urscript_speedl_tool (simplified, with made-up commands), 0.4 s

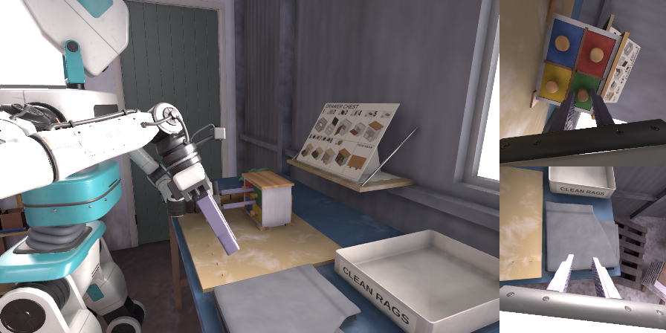R -40 266 509, 47 88 -6, 16 -15 -97, 40. L 2 330 973, 94 0 35, -15 -90 41, 33. Base. Camera 448, 0 22 98, 100 0 0

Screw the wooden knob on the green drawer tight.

right: speedl(in_tool([0.000, 0.000, 0.000, 0.00, 0.00, 0.00]), a=5)
right: rq_move(175)
left: speedl(in_tool([0.000, 0.000, 0.001, -0.01, 0.00, -0.06]), a=5)
left: rq_move(216)
set_base([0.000, 0.000, 0.000])
